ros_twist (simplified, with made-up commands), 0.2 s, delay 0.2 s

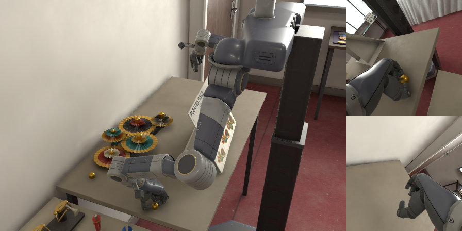R 438 -479 1001, -1 1 -100, 53 -85 -1, 22, tips 17 21 106, 17 73 107, 7 43 74, -10 40 66, -21 39 60. L 283 333 800, 0 0 -100, 65 76 0, 11, tips 17 -28 108, 17 -65 110, 6 -43 74, -10 -40 66, -21 -39 59. Base. Camera -148 1166 1735, 34 -79 -50, -92 -40 0

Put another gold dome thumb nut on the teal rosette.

right_twist: {linear: {x: 0.000, y: 0.000, z: 0.000}, angular: {x: 0.00, y: 0.00, z: 0.00}}
right_gripper: {position: 0.022}
right_thumb: {thumb_x: 0.000, thumb_y: 0.000, thumb_z: 0.000}
right_index: {index_x: 0.000, index_y: 0.000, index_z: 0.000}
right_middle: {middle_x: 0.000, middle_y: 0.000, middle_z: 0.000}
right_ring: {ring_x: 0.000, ring_y: 0.000, ring_z: 0.000}
right_little: {little_x: 0.000, little_y: 0.000, little_z: 0.000}
left_twist: {linear: {x: 0.000, y: 0.000, z: 0.000}, angular: {x: 0.00, y: 0.00, z: 0.00}}
left_gripper: {position: 0.000}
left_thumb: {thumb_x: 0.005, thumb_y: -0.020, thumb_z: -0.004}
left_index: {index_x: 0.003, index_y: 0.011, index_z: -0.005}
left_middle: {middle_x: 0.000, middle_y: 0.000, middle_z: -0.005}
left_ring: {ring_x: 0.000, ring_y: 0.000, ring_z: -0.005}
left_little: {little_x: 0.002, little_y: -0.002, little_z: -0.009}
cmd_vel: {linear: {x: 0.000, y: 0.000}, angular: {z: 0.00}}
